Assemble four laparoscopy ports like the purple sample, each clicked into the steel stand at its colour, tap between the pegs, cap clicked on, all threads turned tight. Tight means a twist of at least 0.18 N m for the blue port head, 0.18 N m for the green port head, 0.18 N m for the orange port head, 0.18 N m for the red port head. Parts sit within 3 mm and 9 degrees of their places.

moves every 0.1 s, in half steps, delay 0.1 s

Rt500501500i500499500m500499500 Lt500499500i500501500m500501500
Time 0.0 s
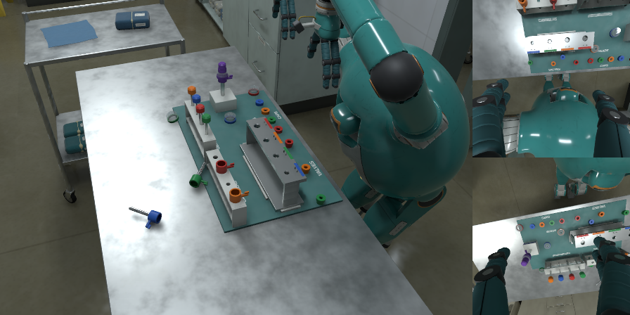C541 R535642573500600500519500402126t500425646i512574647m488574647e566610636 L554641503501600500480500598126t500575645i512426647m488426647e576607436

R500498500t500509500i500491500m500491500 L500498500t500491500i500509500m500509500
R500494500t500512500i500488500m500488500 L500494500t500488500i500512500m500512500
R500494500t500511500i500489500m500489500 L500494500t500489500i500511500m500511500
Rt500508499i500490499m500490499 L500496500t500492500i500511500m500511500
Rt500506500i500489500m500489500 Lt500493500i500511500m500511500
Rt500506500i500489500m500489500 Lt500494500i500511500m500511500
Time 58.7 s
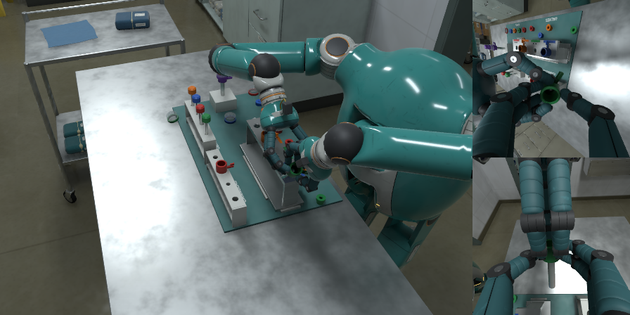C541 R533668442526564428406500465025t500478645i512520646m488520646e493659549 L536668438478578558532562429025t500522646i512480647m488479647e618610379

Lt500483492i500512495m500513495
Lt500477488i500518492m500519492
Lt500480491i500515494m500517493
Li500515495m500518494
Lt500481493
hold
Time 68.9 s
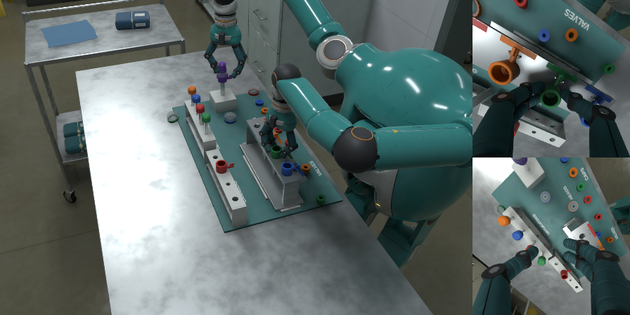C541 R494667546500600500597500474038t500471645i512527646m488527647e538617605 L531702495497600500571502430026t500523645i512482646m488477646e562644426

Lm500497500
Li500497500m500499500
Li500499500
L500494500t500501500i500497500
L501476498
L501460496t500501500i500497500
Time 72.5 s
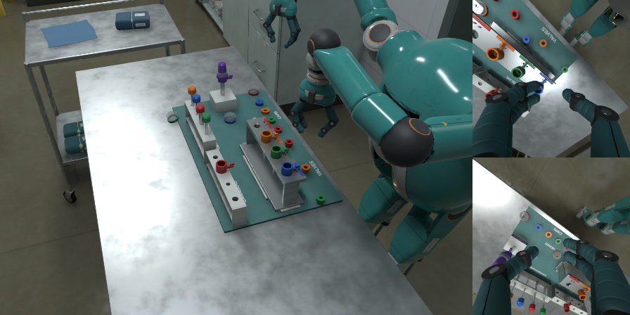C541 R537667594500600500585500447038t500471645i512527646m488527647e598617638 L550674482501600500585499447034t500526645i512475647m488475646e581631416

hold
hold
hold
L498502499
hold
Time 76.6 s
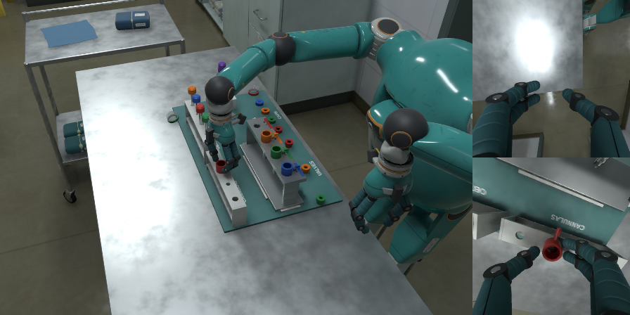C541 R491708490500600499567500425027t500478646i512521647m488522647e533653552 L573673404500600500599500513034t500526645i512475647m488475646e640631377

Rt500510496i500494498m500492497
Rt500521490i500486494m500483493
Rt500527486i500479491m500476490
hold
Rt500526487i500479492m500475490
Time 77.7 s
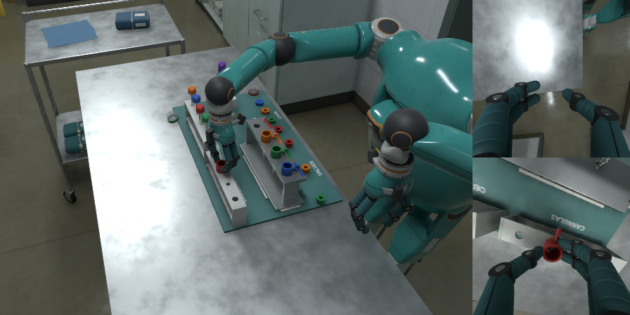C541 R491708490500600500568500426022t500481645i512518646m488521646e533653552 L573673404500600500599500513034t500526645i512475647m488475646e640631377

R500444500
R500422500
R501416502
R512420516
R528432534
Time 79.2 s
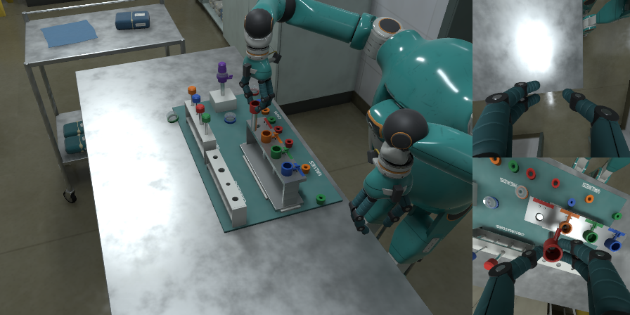C541 R517677521499600499567500426022t500481645i512518646m488521646e537635592 L573673404500600500599500513034t500526645i512475647m488475646e640631377

R518506519
Rt500519492
hold
hold
hold
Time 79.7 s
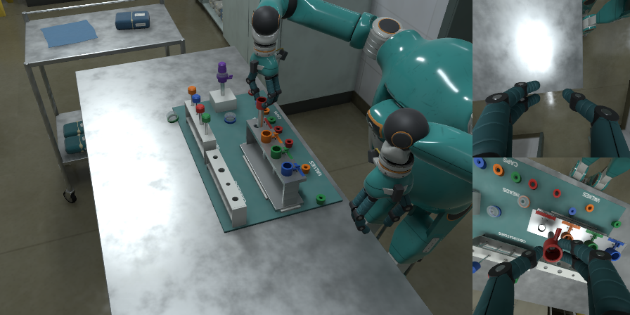C541 R520677524500600499567500426022t500481645i512518646m488521646e538636595 L573673404500600500599500513034t500526645i512475647m488475646e640631377

hold
hold
R494506515501502498500
R490514530499504498500
R488516536497502497500
R489516532497502497500
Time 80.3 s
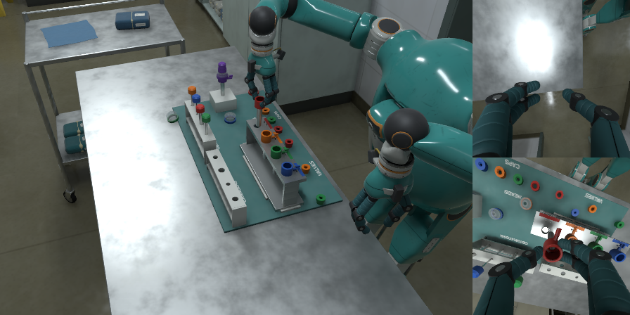C541 R518680529501600498566498425022t500481645i512518646m488521646e540637600 L573673404500600500599500513034t500526645i512475647m488475646e640631377

R493522519
R498528506
R500520500
R500508500
hold
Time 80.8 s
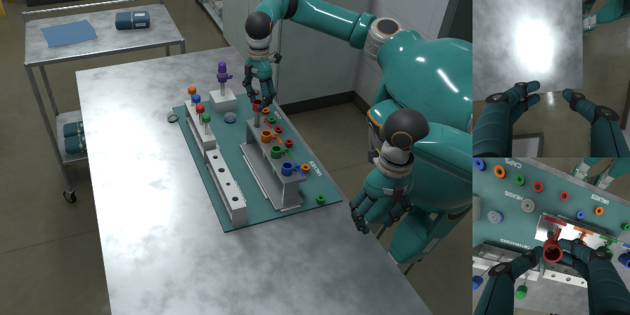C541 R517685531502600498565497424022t500481645i512518646m488521646e541639602 L573673404500600500599500513034t500526645i512475647m488475646e640631377

hold
R500524500
R500550500
R500564500
R500560500
R500548500
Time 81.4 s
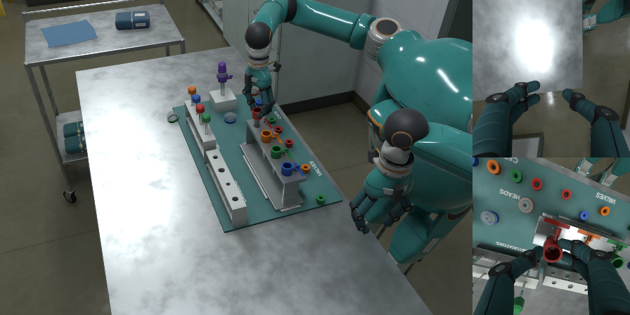C541 R517695531502600498565497424022t500481645i512518646m488521646e541644603 L573673404500600500599500513034t500526645i512475647m488475646e640631377

R500536500
R501530498
R500532500t500520492i500485495m500481493
R500532500t500523489i500483494m500480493
R498524501t500526487i500481493m500479492
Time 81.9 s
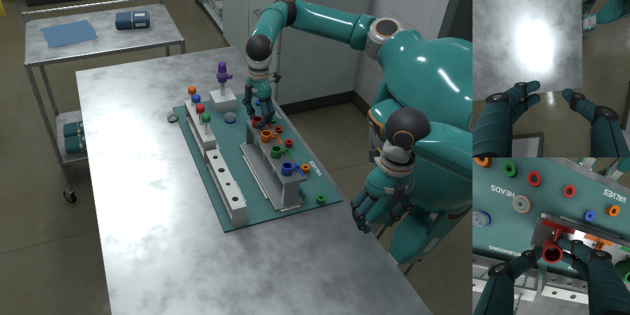C541 R517701531501600497565497424021t500480645i512517645m488520645e541647604 L574673404500600500599500513034t500526645i512475647m488475646e640631377

R498506501t500528487i500481493m500478492
R498490501
R498490499t500527487
R500492500
R500492500
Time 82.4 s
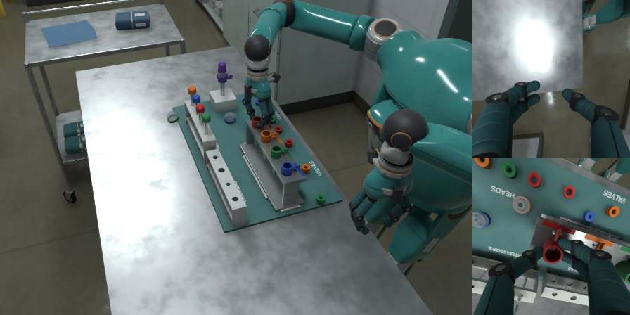C541 R517701531503600498565496424021t500481644i512518646m488521646e540647604 L573673404500600500599500513034t500526645i512475647m488475646e640631377

hold
Rt500521491i500484494m500482494
R500496500500502500500t500507497i500494498m500494498
R500500500500504500500t500499500i500501500m500501500
R498500499502504501500t500498500i500502500m500502500
Rt500497500i500503500m500503500
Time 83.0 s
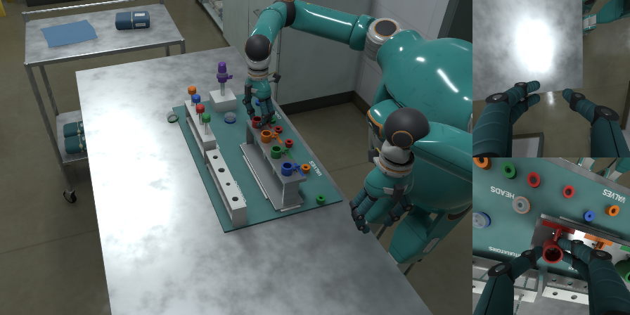C541 R517701531502600497564497423025t500479645i512519646m488522647e540646604 L573673404500600500599500513034t500526645i512475647m488475646e640631377

Ri500502500m500503500
Rt500498500
Ri500501500m500501500
R502502501
R502498499m500499500
R507476496500502500500t500499500i500501500
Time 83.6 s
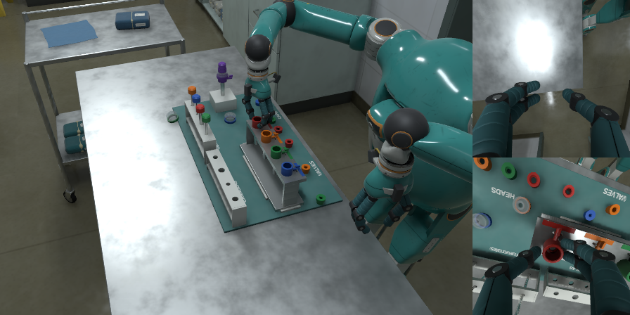C541 R517700531502600498563497423031t500476645i512523646m488525647e540646603 L573673404500600500599500513034t500526645i512475647m488475646e640631377

R517454490500504500500t500498500i500502500m500500499
R543456476500508500500i500502500m500501500
R565472464502514501500m500501500e493478480
R559490466502512501500i500501500
R544506474502510501500
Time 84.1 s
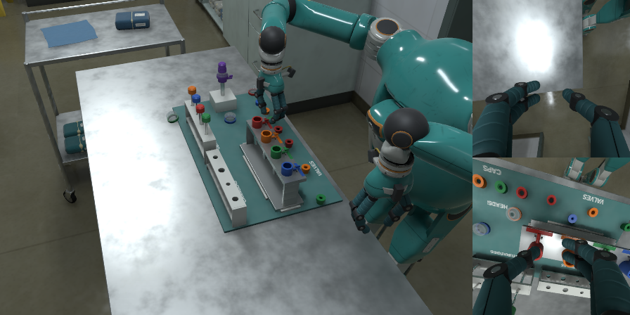C541 R529692525501600499557499418034t500474645i512525646m488525646e539641599 L573673403500600500599500513034t500526645i512475647m488475646e640631377

R544534474500510500500
R549558470500512500500
R548584473502510501500
R537596479500508500500
R523586485
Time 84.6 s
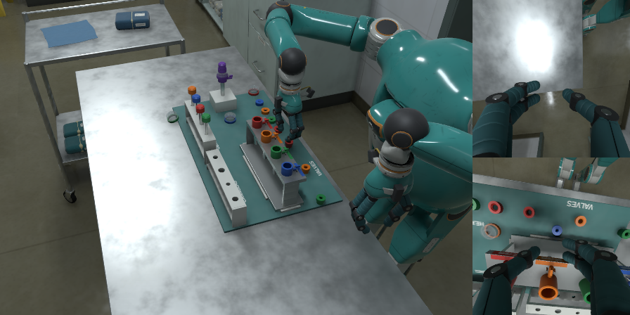C541 R540709518500600500549500413034t500474645i512525646m488525646e536650593 L573673403500600500599500513034t500526645i512475647m488475646e640631377

R512562493500502500500
R504532499
R502510501
R500502500
hold
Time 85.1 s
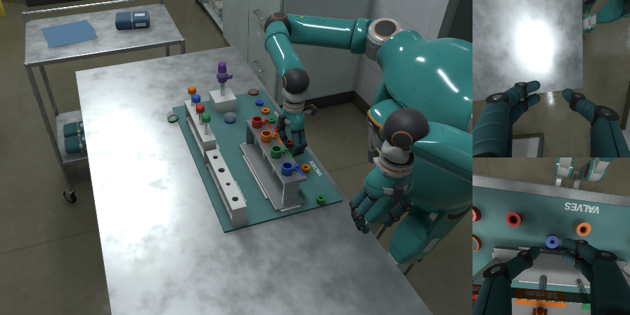C541 R542718517500600500548500412034t500474645i512525646m488525646e535655592 L573673404500600500599500513034t500526645i512475647m488475646e640631377

hold
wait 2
R500518500
R500536500
R502542501500502500500
R501534498498504499500t500503500i500496500m500496500e500514500
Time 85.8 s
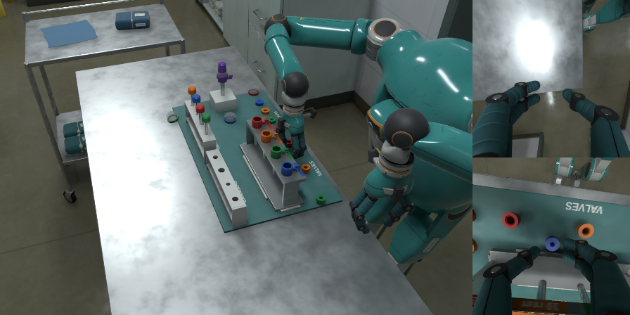C541 R542723517500600500548500412034t500474645i512525646m488525646e535658592 L573673404500600500599500513034t500526645i512475647m488475646e640631377

R500520500t500511500i500489500m500489500
R500506500500498500500t500502500i500498500m500498500
R500500500t500501500i500498500m500498500
Rt500499500i500495500m500495500
Rt500499500i500495500m500495500
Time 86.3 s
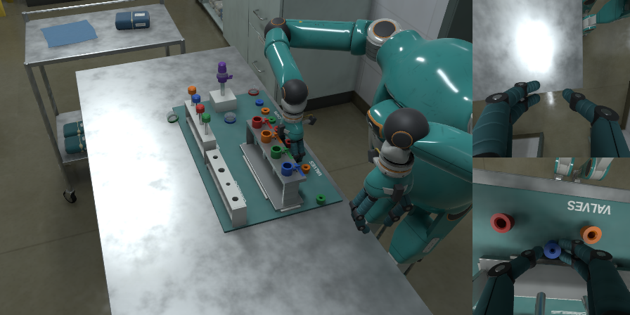C541 R542726517500600500548500412024t500479645i512520646m488520646e535659592 L573673404500600500599500513034t500526645i512475647m488475646e640631377

Ri500495500m500495500
Rt500504499i500499499m500499499
Rt500510497i500496498m500496498
Rt500514495i500493497m500493497
Rt500512496i500492497m500492497
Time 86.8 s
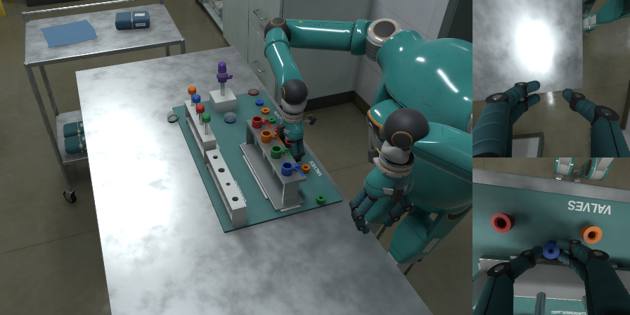C541 R542726517500600500548499412019t500480645i512516646m488516646e535659592 L573673404500600500599500513034t500526645i512475647m488475646e640631377

R500496500i500491497m500491497
R500474500
R500446500
R499424496
R500412492500498500500
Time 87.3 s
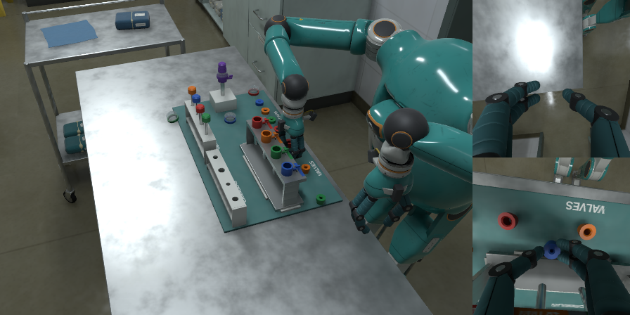C541 R542719517500600500548499412018t500481644i512516646m488516646e535654592 L573673404500600500599500513034t500526645i512475647m488475646e640631377

R498400485
R495394474
R492408446
R487428422500498500500
R486452420
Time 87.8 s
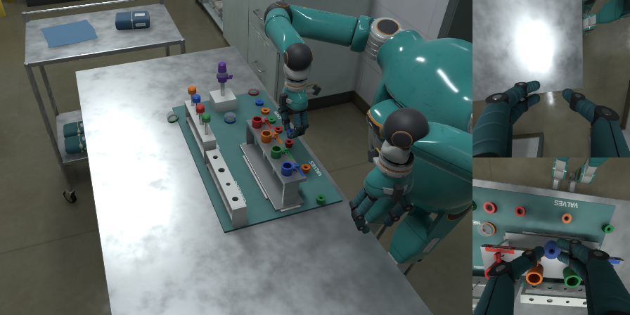C541 R541693508500600499549499413018t500481644i512516646m488516646e533642580 L573673404500600500599500513034t500526645i512475647m488475646e640631377

R487470430500498500500
R492486446500498500500
R493496455
R489502439499498502500
R486504422
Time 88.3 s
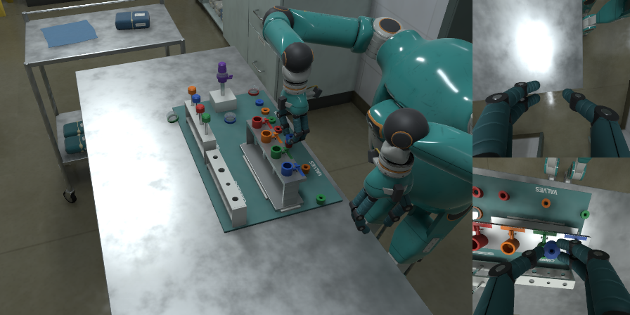C541 R538688492501600500550499413018t500481644i512516646m488516646e532640564 L573673404500600500599500513034t500526645i512475647m488475646e640631377

R488510429500498500500
R492514450500498500500
R496510476
R498502493
hold
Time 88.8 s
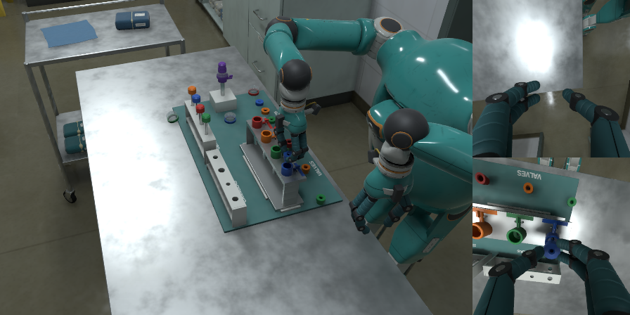C541 R536690478500600500551500414018t500481644i512516646m488516646e533641552 L573673404500600500599500513034t500526645i512475647m488475646e640631377

hold
hold
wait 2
R501514498
R501528496
R501532498
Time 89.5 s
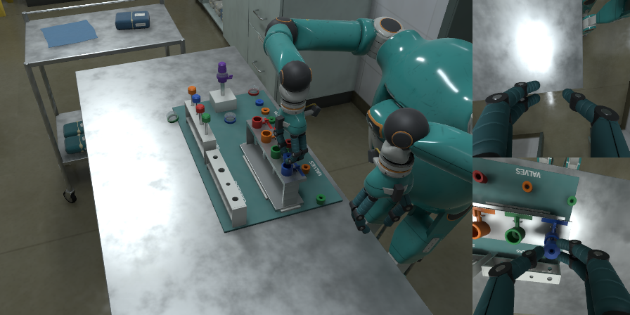C541 R536693478500600500551500414018t500481644i512516646m488516646e533642552 L573673404500600500599500513034t500526645i512475647m488475646e640631377

R498526499
R500516500
hold
R500502500
hold
hold
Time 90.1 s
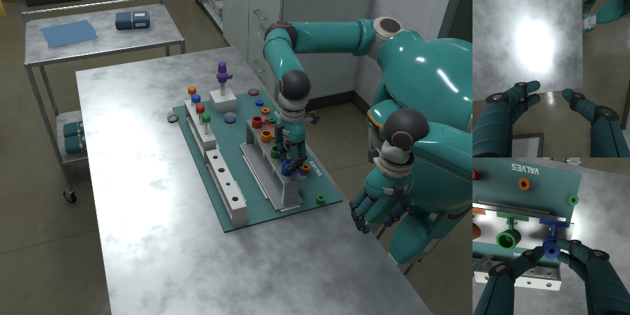C541 R535696478500600500551500414018t500481644i512516646m488516646e533644552 L573673404500600500599500513034t500526645i512475647m488475646e640631377

hold
hold
R498502499
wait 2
R498500499500502500500t500505498i500495498m500495498
R498500499500506500500t500499500i500499500m500499500
Rt500498500i500501500m500502500
Rt500498500i500503500m500503500
Rt500498500i500504500m500504500
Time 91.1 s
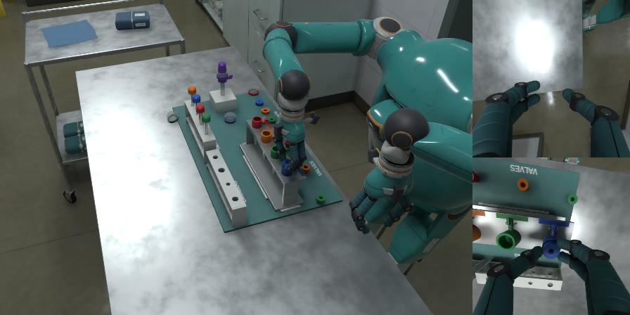C541 R535696478500600500549500413022t500479645i512517646m488518646e533644552 L573673404500600500599500513034t500526645i512475647m488475646e640631377

Rt500498500
Rt500499500i500504500m500503500
Rm500503500
Rt500499500
hold
Rt500499501i500501500
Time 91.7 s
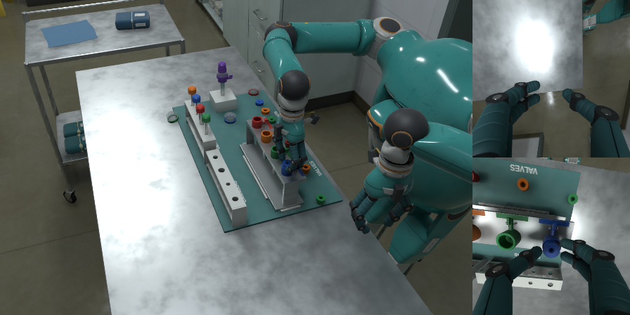C541 R535696478500600500549500413029t500476645i512522646m488523646e533644552 L573673404500600500599500513034t500526645i512475647m488475646e640631377

R502500501
hold
hold
hold
R504478499500496500500t500498500i500503500m500503500
R513458497500486500500
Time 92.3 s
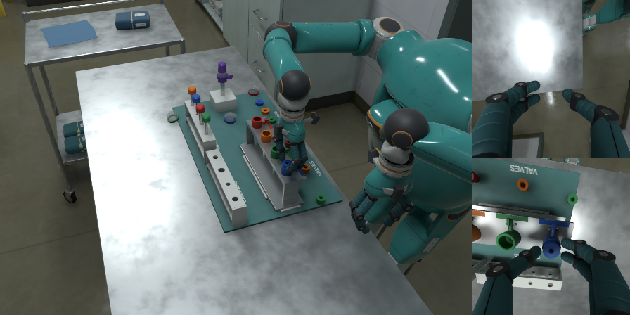C541 R536695478500600500550500413031t500476646i512523646m488523646e533644552 L573673404500600500599500513034t500526645i512475647m488475646e640631377

R526462496499454502500t500498500i500502500
R536480495500422500500
R541492492500408500500
R543496493500410500500
R535502495500430500500
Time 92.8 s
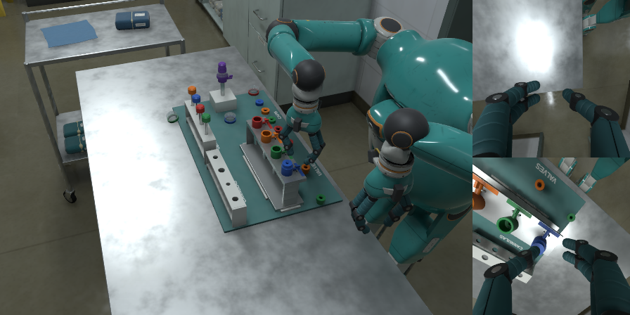C541 R545689476500600500592500462035t500474646i512525646m488526646e534641550 L573673404500600500599500513034t500526645i512475647m488475646e640631377

R526506496500450500500
R523512498500452500500
R528518497500444500500
R537540493500428500500
R543566493500414500500
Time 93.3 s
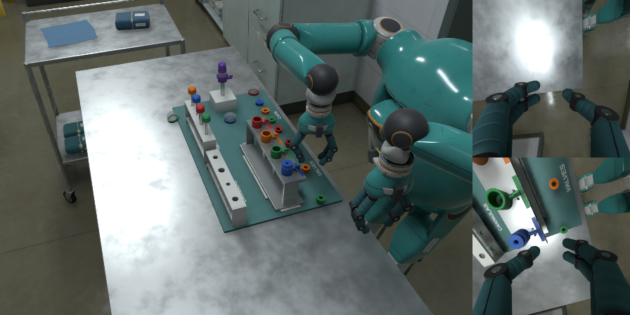C541 R553694475501600500599499515035t500474646i512525646m488526646e534645547 L573673404500600500599500513034t500526645i512475647m488475646e640631377

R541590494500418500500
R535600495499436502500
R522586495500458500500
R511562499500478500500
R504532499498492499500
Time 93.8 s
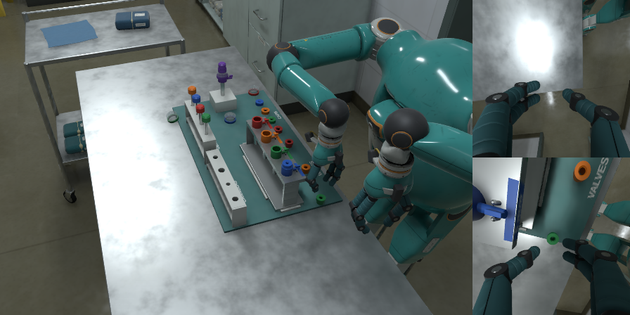C541 R561716474500600501578499562035t500474646i512525646m488526646e535658544 L573673404500600500599500513034t500526645i512475647m488475646e640631377

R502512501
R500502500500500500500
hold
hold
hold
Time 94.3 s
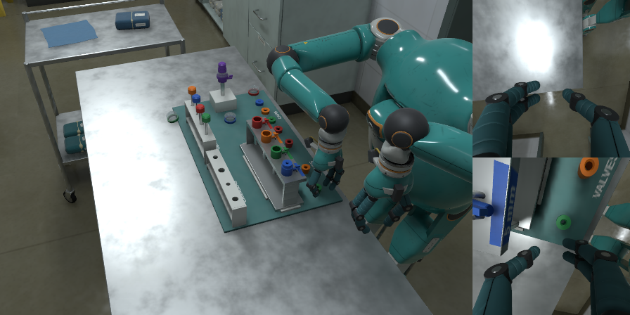C541 R561718474501600500578499563035t500474646i512525646m488526646e535659544 L573673404500600500599500513034t500526645i512475647m488475646e640631377

hold
hold
R497470510500492500500
R497446520500482500500
R497446526499476502500
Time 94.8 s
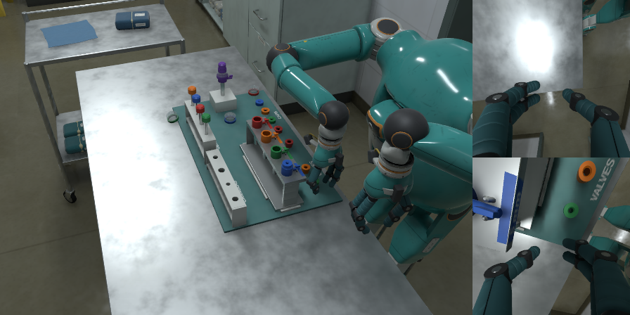C541 R560712476500600500574500568035t500474646i512525646m488526646e534656546 L573673403500600500599500513034t500526645i512475647m488475646e640631377

R498468531500474500500
R496498532500472500500
R495528534500472500500
R497546528500476500500
R499548518500482500500
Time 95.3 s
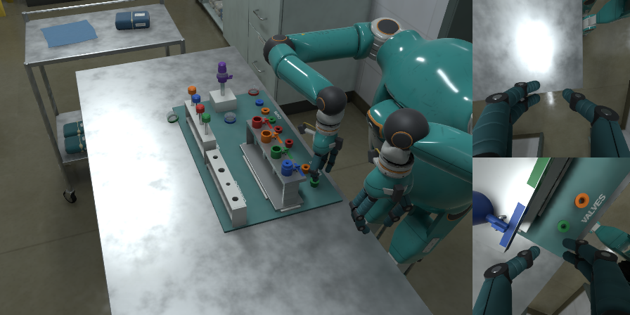C541 R560713484500600500555500584035t500474646i512525646m488526646e532657554 L573673404500600500599500513034t500526645i512475647m488475646e640631377

R499532510
hold
R500502500
hold
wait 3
R499488512
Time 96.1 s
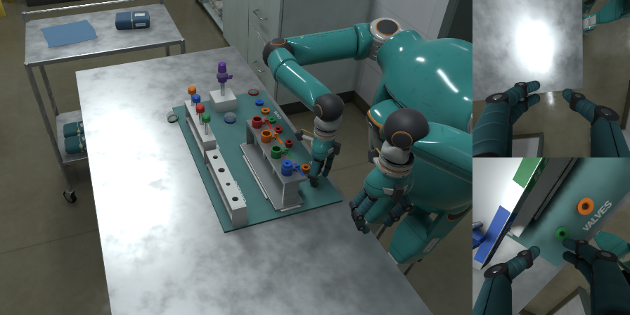C541 R559717485500600500552500585035t500474646i512525646m488526646e532659555 L573673404500600500599500513034t500526645i512475647m488475646e640631377

R498480522
R497486526
R498498524
R497512518500498500500
R497518510
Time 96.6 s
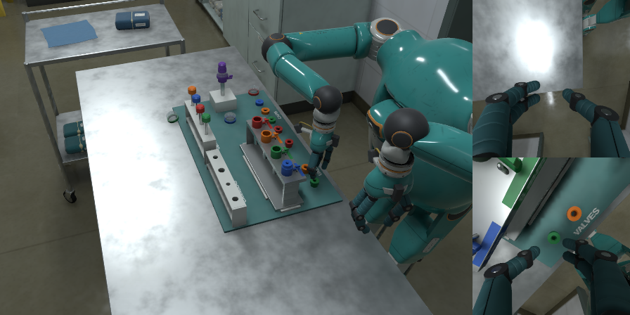C541 R559716491500600500551500586035t500474646i512525646m488526646e532658561 L573673404500600500599500513034t500526645i512475647m488475646e640631377

R499514504500500500500
hold
hold
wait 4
R500520500
R499538502
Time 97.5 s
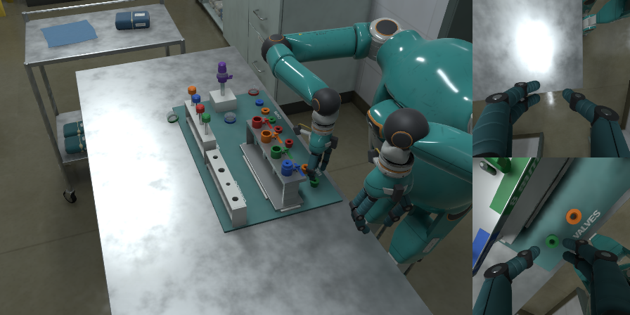C541 R559718491500600499551501586035t500474646i512525646m488526646e532660562 L573673404500600500599500513034t500526645i512475647m488475646e640631377

R501544502502502501500
R500536500500504500500t500505500i500496500m500496500
R500522500500502500500t500511500i500489500m500488500
R500508500500498500500t500504499i500498500m500498500
Rt500503500i500498500m500498500
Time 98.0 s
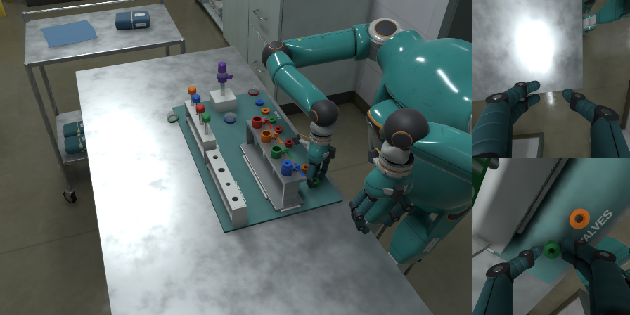C541 R559726492500600500553500585023t500480646i512520647m488520647e532664562 L573673404500600500599500513034t500526645i512475647m488475646e640631377

R500500500500498500500i500495500m500499500
Rt500500501i500495500m500499500e498492499
Rt500499500i500495500
Rt500505498i500499499m500497499
Rt500509496i500497498m500495498
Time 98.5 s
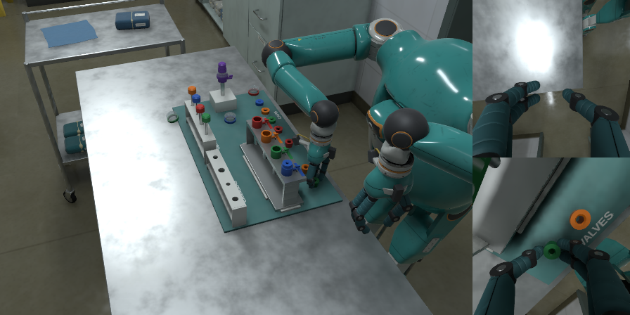C541 R559726492500600500551500586022t500479646i512517647m488519647e532663562 L573673404500600500599500513034t500526645i512475647m488475646e640631377

Rt500508498i500498499m500496499
Rt500507498i500495498m500495499
R500496500t500508497i500493498m500494498
R500474500t500508497m500493498
R500446500500502500500
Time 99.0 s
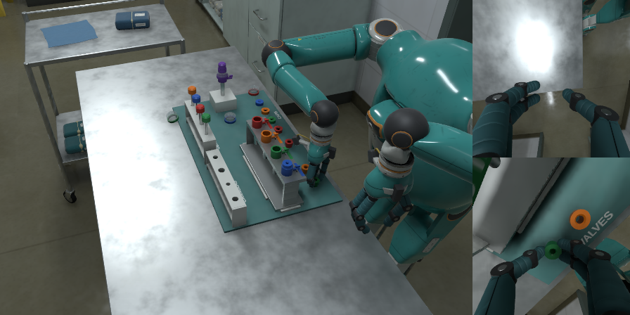C541 R559726492500600500552500586018t500483645i512517646m488519646e532662562 L573673404500600500599500513034t500526645i512475647m488475646e640631377

R494424500500512500500
R487412503500526500500
R476410504500546500500
R467416506500564500500
R459432506500582500500
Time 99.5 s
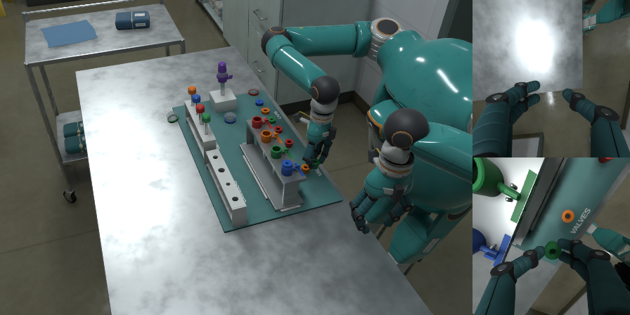C541 R555704492500600500572501570018t500483645i512517646m488518646e531649564 L573673404500600500599500513034t500526645i512475647m488475646e640631377

R457448505501594498500t500509497i500493498m500493498
R459458506501592498500
R461468506502582501500i500492497m500492497
R470478504500564500500t500511496i500491497m500490497
R477486502500548500500t500510496m500492497
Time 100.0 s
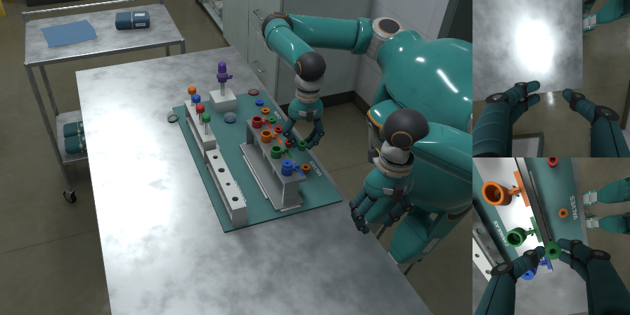C541 R544692494500600500600500498018t500483645i512517646m488518646e532642567 L573673404500600500599500513034t500526645i512475647m488475646e640631377

R479488503500542500500t500508497i500493498m500493498
R474488504500548500500
R467490506500566500500
R461492506500584500500
R459496506500588500500e504484509
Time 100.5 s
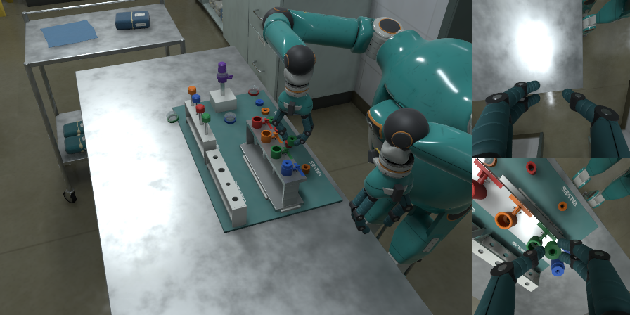C541 R537689495500600500586500449018t500483645i512517646m488518646e532640569 L573673404500600500599500513034t500526645i512475647m488475646e640631377

R461498506500582500500t500510496i500492497m500492497
R472502505500560500500t500511496i500491497m500491497
R485510502500536500500t500512496i500490497m500490497
R494508500t500510497i500492498m500492498
R498502499500504500500t500508497i500494498m500494498
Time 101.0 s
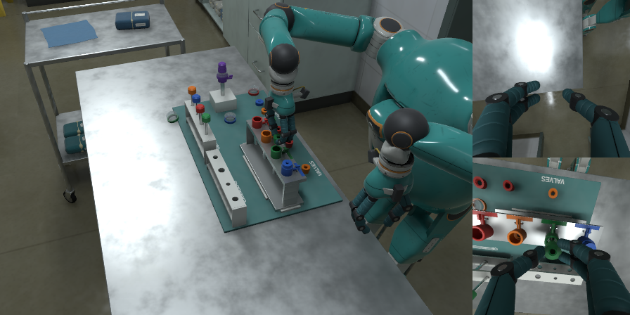C541 R530689496500600501546500411018t500483645i512517646m488518646e533639570 L573673404500600500599500513034t500526645i512475647m488475646e640631377

R500500500t500508497
hold
Rm500493498
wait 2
R500514500
R500528500498500499500
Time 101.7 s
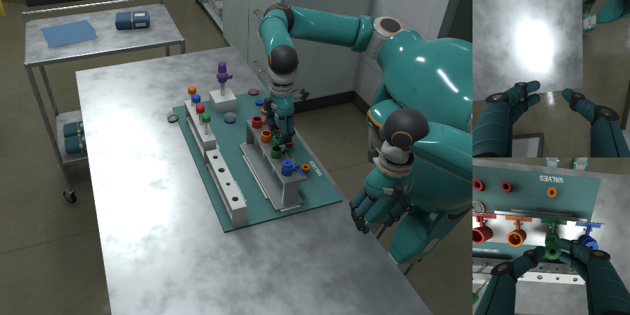C541 R530690496500600500545500411018t500483645i512517646m488518646e533639570 L573673404500600500599500513034t500526645i512475647m488475646e640631377

R500534500
R500528500
R500516500
hold
hold
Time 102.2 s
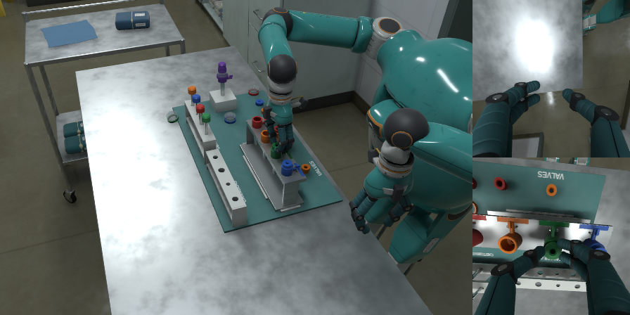C541 R529696496500600500545500411018t500483645i512517646m488518646e532642571 L573673404500600500599500513034t500526645i512475647m488475646e640631377

R500500500500502500500t500506498i500495498m500495498
R500500500500504500500t500502499i500498499m500498499
Rt500499500i500501500m500501500
R500498500500502500500t500498500i500502500m500502500
Rt500497500i500503500m500503500
